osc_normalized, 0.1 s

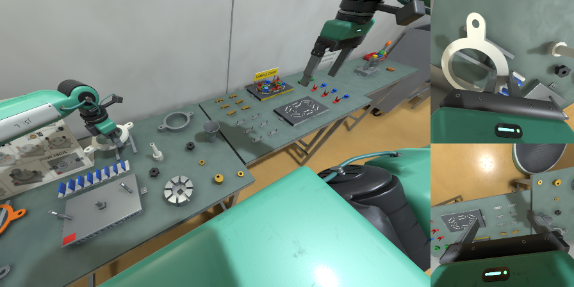R 336 -487 336, 0 0 -100, 0 100 0, 110. L 636 130 87, 0 0 -100, -91 -41 0, 24. Base. Camera 122 -38 523, 56 -30 -77, -48 -88 0

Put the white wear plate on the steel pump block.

[0.000, 0.000, 0.000, 0.000, 0.000, 0.000, -1.00, -0.001, -0.002, 0.070, 0.000, 0.004, 0.110, 1.00, 0.000, 0.000, 0.000]
